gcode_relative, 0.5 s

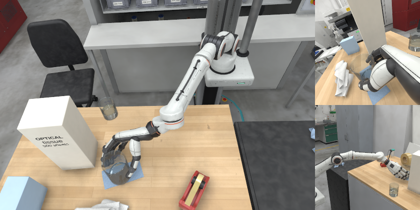R 840 -547 64, 73 -34 -59, -42 -91 0, 83, tips 21 14 177, 30 119 178, 6 119 178, -18 115 174, -38 122 156. Camera 1149 -327 846, -61 -7 -79, -3 100 -7

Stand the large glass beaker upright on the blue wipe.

G91 G1 X0.9 Y0.2 Z-1.5 A0.0 B0.0 C0.0 S71.0
M100 (thumb) -1.1 -31.0 4.1
M100 (index) 0.9 18.0 1.1
M100 (middle) 0.2 11.0 2.1
M100 (ring) -0.1 3.6 0.7
M100 (little) 1.4 -3.8 0.9
